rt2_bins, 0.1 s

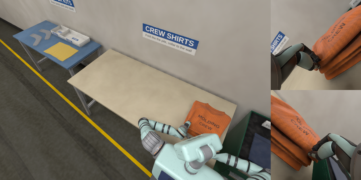R 452 -106 87, 42 0 -91, 91 -1 42, 0, tips 18 26 105, 18 40 105, 4 37 105. L 456 115 86, 42 -1 -91, -91 1 -42, 0, tips 5 -27 104, 17 -36 103, 3 -42 107. Base. Camera -277 90 1317, 50 39 -77, 58 -81 -3

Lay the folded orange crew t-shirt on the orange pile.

0 126 128 127 129 127 128 255 128 128 128 128 128 128 128 128 128 126 128 127 128 126 128 253 128 128 128 128 128 128 128 128 128 128 128 128
